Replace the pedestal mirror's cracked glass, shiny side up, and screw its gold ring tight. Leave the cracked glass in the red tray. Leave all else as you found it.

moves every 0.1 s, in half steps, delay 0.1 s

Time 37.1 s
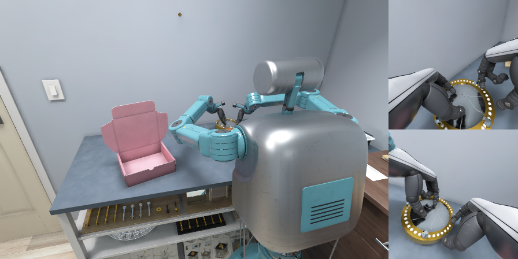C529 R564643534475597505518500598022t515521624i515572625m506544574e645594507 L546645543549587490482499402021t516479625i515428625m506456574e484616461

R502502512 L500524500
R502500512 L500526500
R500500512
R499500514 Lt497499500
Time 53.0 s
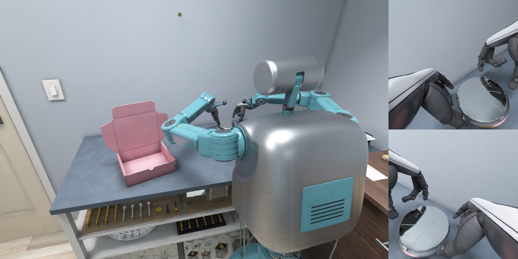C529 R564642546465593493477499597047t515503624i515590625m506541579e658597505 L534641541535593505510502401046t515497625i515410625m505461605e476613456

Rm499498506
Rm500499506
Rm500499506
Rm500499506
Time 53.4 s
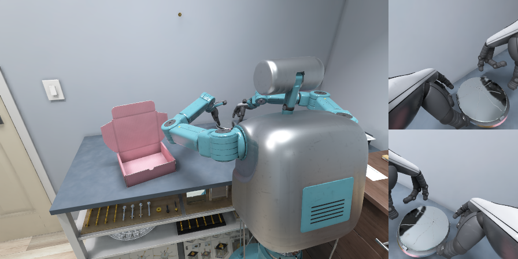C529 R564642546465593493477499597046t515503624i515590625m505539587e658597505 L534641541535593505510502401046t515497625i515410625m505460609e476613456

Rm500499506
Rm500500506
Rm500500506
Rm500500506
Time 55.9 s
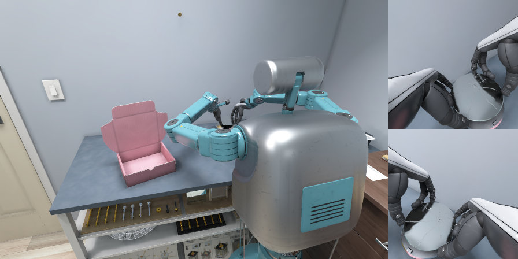C529 R562641545466593490475501597049t512502624i514591625m506540610e655597506 L538641541536593504511500401049t512498624i514409625m505460609e479613458

R545470520500486502500 L556470508500486500500
R539484517500488500500 L550484506500488500500e531484525
R526490511500490500500 L536490505502490500500
R512496504 L520496503
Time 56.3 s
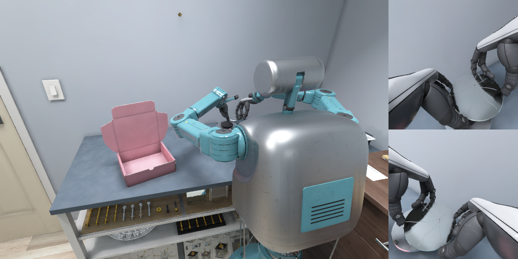C529 R571636549467593487467501594049t512501624i514591625m506540610e662595504 L548635543535594507520500402049t512498624i514409625m505460609e486610463

hold
L506498500500500498500
hold
hold
B500500497
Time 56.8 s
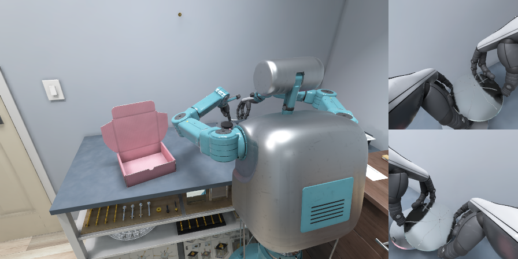C529 R572635550467593487465501594049t512501624i514592625m506540610e664595503 L549635543535593508521500402049t512499624i514409625m505460609e487609464

B500500489
L504500500 B500500477
B500500465
B500500454
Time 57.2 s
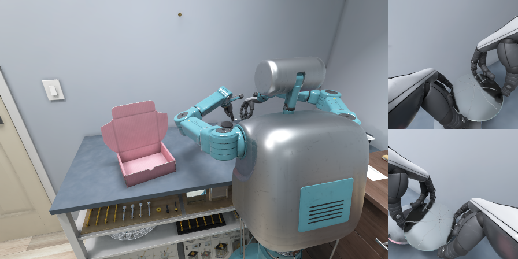C529 R579635550466593488470501595049t512501624i514592625m506540610e668595501 L556635545535593506517500401049t512499624i514409625m505460609e490609468

B501500444
B501500436
B501500430
B500500426
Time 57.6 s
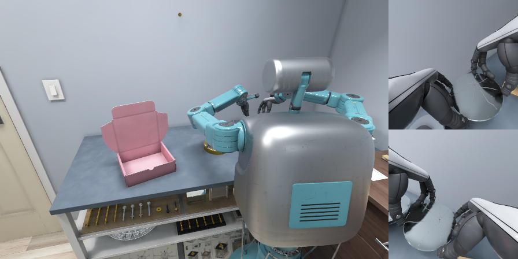C529 R608635550465593494487501599049t512501624i514592625m506540610e685595487 L585636549536593500499500400049t512499624i514409625m505460609e504609483

B500499424
B501499424
B501500425
B501500429
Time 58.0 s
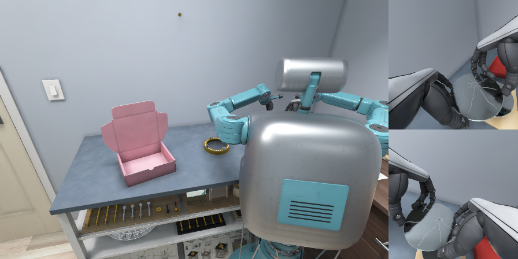C529 R646635542464593503510501599049t512501624i514592625m506540610e706595463 L622635546535593492476500403049t512499624i514409625m505460609e529609501

B500500435
R496498500 B500500442
B500500451
B501500461
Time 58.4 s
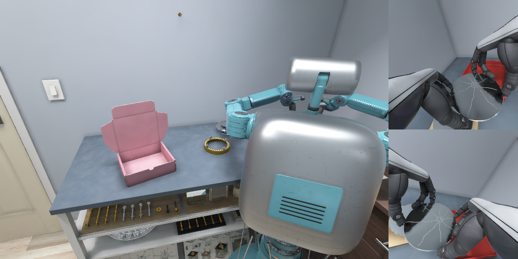C529 R674635528465593509529501596049t512501624i514591625m506540610e718595438 L652635537532593485458500409049t512499624i514409625m505460609e553609511

L502498498 B501500473
B500500485
hold
hold
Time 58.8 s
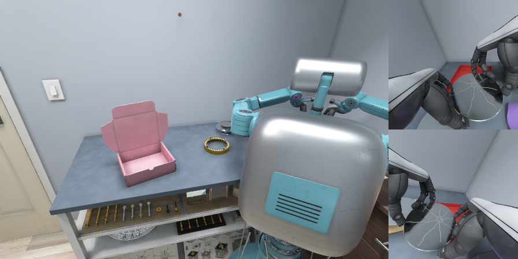C529 R684635522466593512536501593049t512501624i514591625m506540610e722595427 L662635532531593483452500413049t512499624i514409625m505460609e564609514

hold
hold
hold
R496490502 L504488498
R500480504500498500500 L506478500
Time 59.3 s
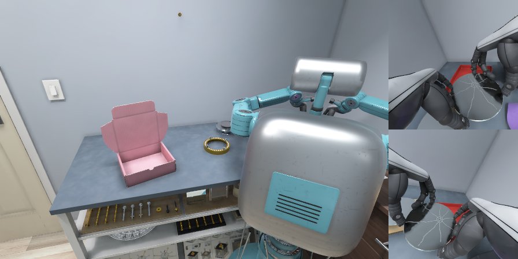C529 R684635522466593512536501593049t512501624i514591625m506540610e722595427 L662635533531593483452500412049t512499624i514409625m505460609e564609514

R508468512502496500500 L514468507500496500500
R517462523502492500500 L522464513500494500500
R535468539500488502500 L537470525500488500500
R548482554500484502500 L551482538500484500500
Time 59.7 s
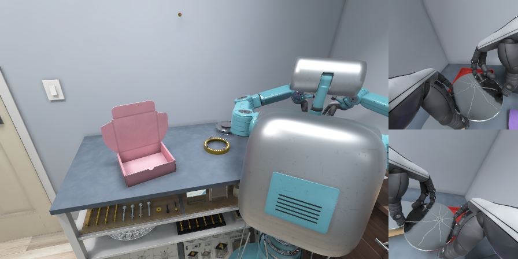C529 R686630525466593511533501594049t512501624i514592625m506540610e721593428 L664630534532593484454500411049t512499624i514409625m505460609e567606514

R558510562500480500500 L558508544500482498500
R558534564502480500500 L560532544500480498500
R546554554502484500500 L549556536502482498500
R533566539502488500500 L537566525502488500500
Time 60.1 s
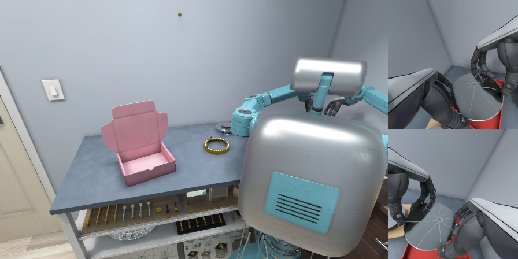C529 R698631536464593506521502598049t513501624i514592625m506540610e714596438 L675631543533593487465499406049t512499624i514409625m505460609e580603510

R519566525 L523564515
R508558512 L516554507502496498500
R502542506500498500500 L508542502e504514494
R498526504 L504528500500498498500e502508498
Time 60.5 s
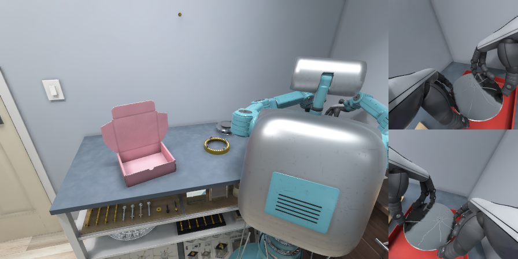C529 R703644542464593504515501599049t513501624i514592625m506540610e707602444 L680644547534594490471500404049t512499624i514409625m505460609e587608506

R496514502 L502512500
hold
L504500498
hold
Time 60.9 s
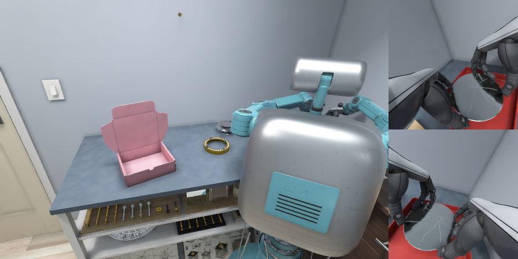C529 R703648542464593504515501599049t513501624i514592625m506540610e706604445 L680648548534593490471500404049t512499624i514409625m505460609e587609506

hold
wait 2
R498504502500502500500 L506504500500502500500
R502512502 L510512500
R504524502500502500500 L510522500500502500500
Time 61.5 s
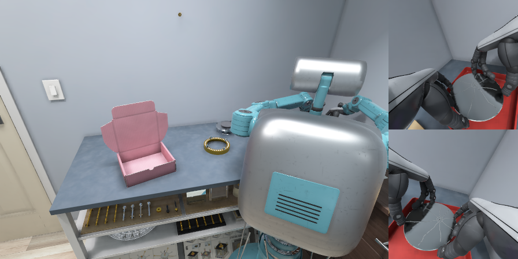C529 R704648542464593504515501599049t513501624i514592625m506540610e706604445 L680648548534593490471500404049t512499624i514409625m505460609e587609505

R500530502 L508530500500502498500
R498528500 L506528500
R496522500 L504522498
R496516500 L504514498
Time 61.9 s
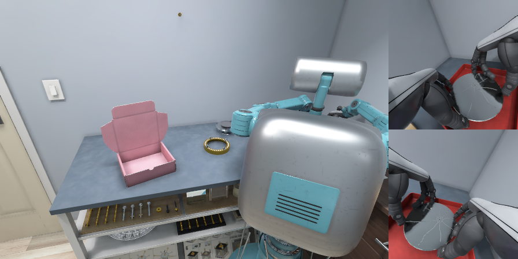C529 R704653542464593504516501599049t513501624i514592625m506540610e705607446 L681654548534593489470500405049t512499624i514409625m505460609e588612504

R496512502 L502510498
hold
hold
hold
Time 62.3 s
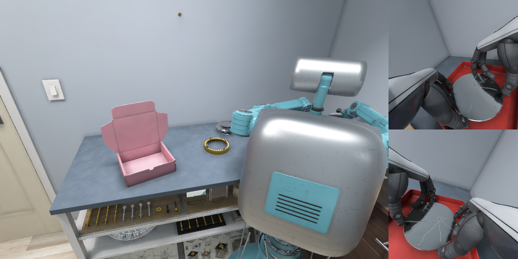C529 R705656542464593504516502599049t513501624i514592625m506540610e705608446 L681656548534593489470500405049t512499624i514409625m505460609e588613504

R502498500t501501500i500499500 L498500500t501499500
R506498498t499500500i500499500 L494498502t501500500i499500500
R508490498t500499500i500501500 L490492504t500501500i500499500
R510482498t500498500i500503500 L490482504
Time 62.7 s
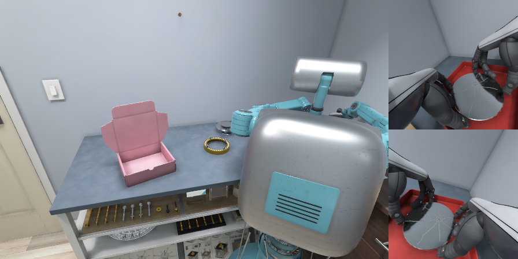C529 R705656542464593504516501599049t513502624i514591625m506540610e705608446 L681656548535593489470500405049t513499624i514409625m505460609e588613504

R508468498t501498500i500502500m501498490 L492468502t501500500m501502485
R502454498t502500500m501498481e512472494 L496452500m501502479
R496434500i501499500m501501474e512462494 L494434500i501500500m501499474
R486420499m500503480e510458494 L484420499t501500500m500496482
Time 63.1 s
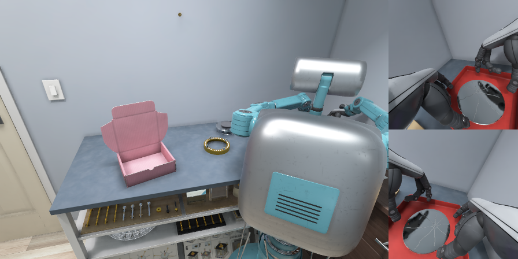C529 R706648542464593505516501599050t514500624i514593625m507537596e706605445 L679648548535593489470500405048t514499624i514408625m506462592e586611506

R462414499502500500500t501501501m500504486e514458489 L462412501t501500500m500497490
R442416498 L440416500m500497494
R420430497 L418432499m500498496e421476533
R406450499m500502497 L404450498500500500500e407484533
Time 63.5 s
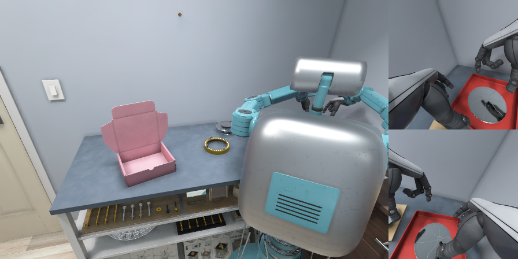C529 R697630542464593506516500599051t515501624i515592625m507542578e709596443 L670630548535593490470501405050t515499624i515408625m507458577e578604510

R398472498502500500500 L392472498m500499498
R394490496 L388492498500500502500
R394512496 L390514498
R398530496502500500500m500500499e483502515 L394532498
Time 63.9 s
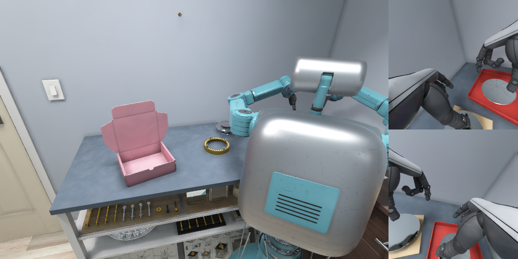C529 R676626541465593507517499599051t515501625i515592625m507543575e709592444 L648625548535593491470502405051t515499624i515408625m507457575e557604516

R410552499 L408552499500498500500
R428564497 L424566499
R452570498 L450570498
R472562499 L470564499e464522489
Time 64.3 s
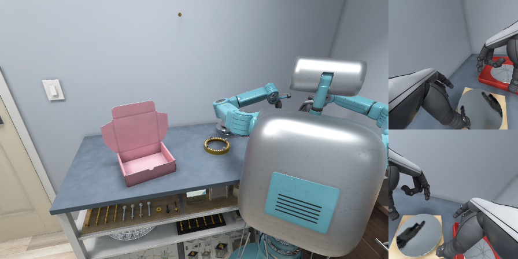C529 R658637540465593507517498599051t515501625i515592625m507543574e705595447 L630636547535593492471502404051t515499624i515408625m507457575e537610514

R488546500 L488548500
R496532500 L494532500
R500516500 L500516500
L500508500
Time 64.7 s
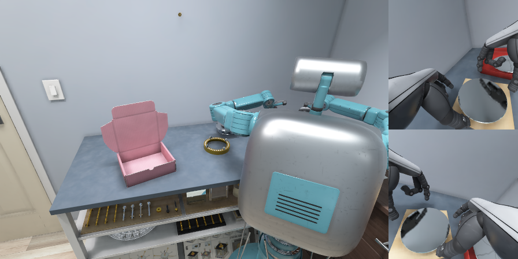C529 R656645540465593508517498599051t515501625i515592625m507543574e704600448 L627645547535593491471502404051t515499624i515408625m507457575e532614512

hold
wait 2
Lm499503505
Lm499502506
Lm499502506
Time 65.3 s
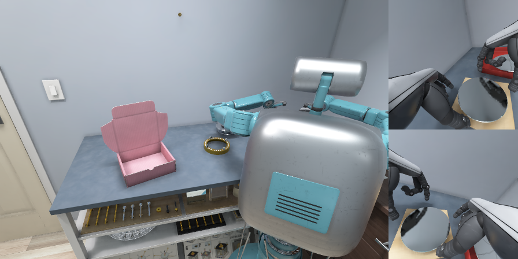C529 R656646540465593507517498599051t515501625i515592625m507543574e704600448 L627646547535593491471502404051t515499624i515408625m506457575e532615512

Lm500502506
Lm500502506
Lm500502506
Lm500501506
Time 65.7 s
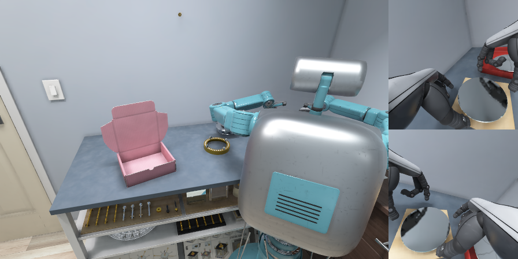C529 R656646540465593507517498599051t515501625i515592625m507543574e704600448 L627646547535593491471502404049t515499624i515408625m506461584e532615512

Lm500501506
Lm500501506
Lm500501506
Lm500500506
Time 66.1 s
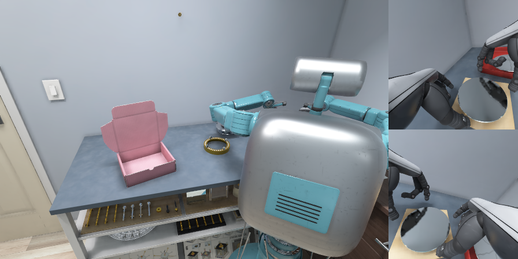C529 R656646540465593508517498599051t515501625i515592625m507543574e704600448 L627646547535593491471502404048t515499624i515408625m506462592e532615512

Lm500500506
Lm500499507
Rm499497505 Lm500499506
Rm499498506 Lm500499506
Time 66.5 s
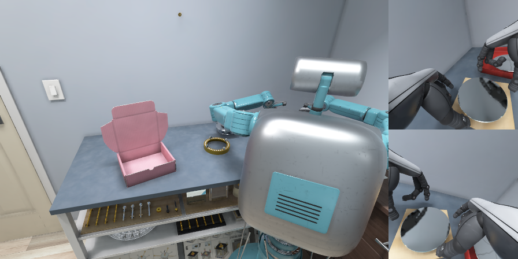C529 R656646540465593507517498599051t515501625i515592625m507543574e704600448 L627646547535593491471502404048t515499624i515408625m506462600e532615512

Rm499498506 Lm500499506
Rm500498506 Lm500498506
Rm500498506
Rm500498506
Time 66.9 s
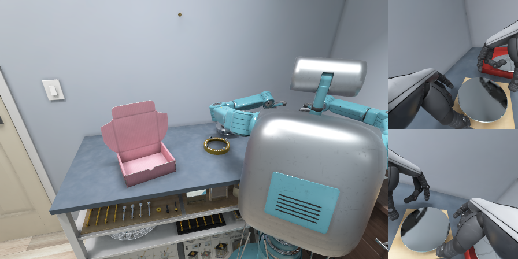C529 R656646540465593507517498599050t515501625i515592625m506540581e704600448 L627646547535593491471502404049t515499624i515408625m506461608e532615512

Rm500499506
Rm500499506
Rm500499506
Rm500499506
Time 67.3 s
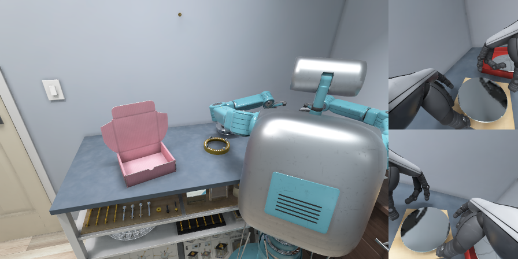C529 R656646540465593507517498599049t515501625i515592625m506538589e704600448 L627646547535593491471502404050t515499624i515408625m506460609e532615512

Rm500500506
Rm500500507
Rm500501507
R500502500m500501506
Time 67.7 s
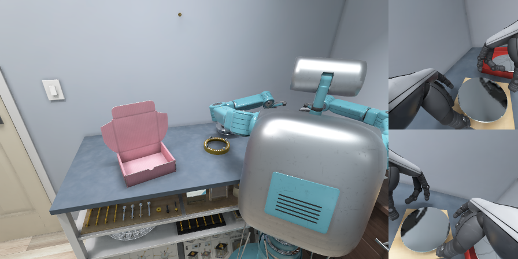C529 R656646540465593507517498599048t515501625i515592625m506537597e704600448 L627646547535593491471502404050t515499624i515408625m506460609e532615512

R500510500m500501506 L500510500498500500500
R502522500498500502500m499501506 L502522498496500500500
R502528500496502502500m499502506 L504528498496500502500
R500526500e496504504 L504526500
